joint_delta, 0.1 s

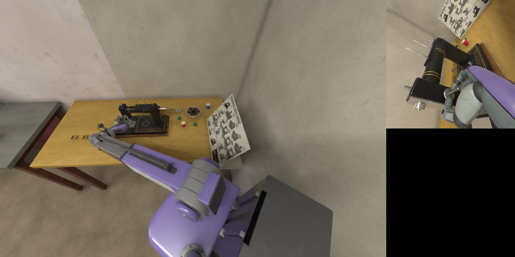R joints -6 71 235 -79 -91 -143, 754 -152 947, 60 -80 4, -75 -57 -34, 3, tips 18 31 104, 18 65 105, 7 32 70, -8 29 64, -17 31 56. Torso joints 697. Base. Head -55 53. Camera -1 110 1669, 34 -49 -80, -82 -57 0

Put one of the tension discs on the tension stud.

R500500500500500500497t500504498i500497499m500500500r500500499l500500501 B500500500
